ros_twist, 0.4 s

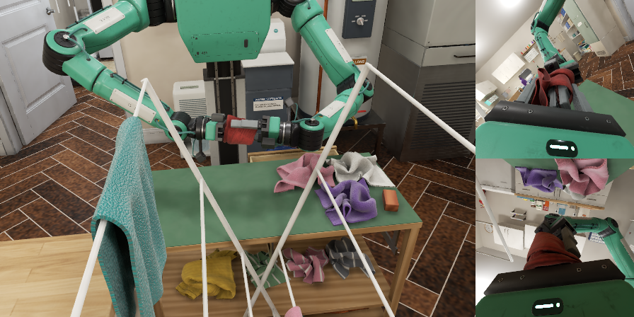R 546 34 1025, 21 98 -7, -93 17 -33, 4. L 541 -7 1034, -22 -97 6, -61 8 -79, 66. Base. Camera 1498 -81 1531, -85 7 -53, 10 99 -4

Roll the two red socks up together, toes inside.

right_twist: {linear: {x: 0.000, y: 0.000, z: 0.000}, angular: {x: 0.00, y: 0.00, z: 0.00}}
right_gripper: {position: 0.001}
left_twist: {linear: {x: -0.001, y: 0.000, z: 0.000}, angular: {x: -0.02, y: -0.09, z: 0.01}}
left_gripper: {position: 0.066}
cmd_vel: {linear: {x: 0.000, y: 0.000}, angular: {z: 0.000}}
